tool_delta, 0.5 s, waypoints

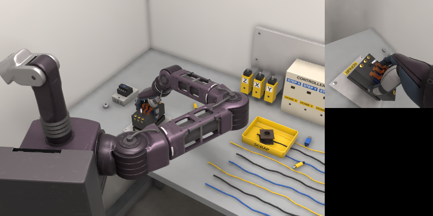R -90 983 1180, 0 100 -2, -83 1 56, 53, tips 13 6 104, 18 71 105, 4 72 105, -11 71 102, -22 71 91. Base. Camera 1042, -3 63 77, 100 4 0

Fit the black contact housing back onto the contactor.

R501500509500500500486t499524496i500489499m500493499r500497500l500498500
